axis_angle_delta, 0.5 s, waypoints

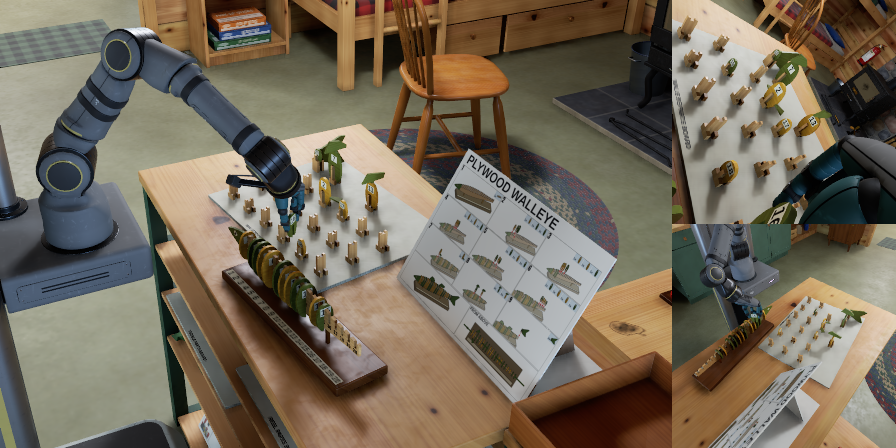R 422 -222 162, 1 0 -100, 75 66 0, 15, tips 13 20 104, 12 57 105, 6 38 53. Base. Camera -118 -1549 1059, 36 76 -53, 90 -43 0

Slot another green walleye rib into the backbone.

position: -1.6 -20.4 -1.3; rotation: 0.00 -0.01 -1.00 31.5; gripper: 0.1; thumb: 0.1 1.9 -0.5; index: 0.3 -1.9 -0.6; middle: 0.0 0.0 0.0
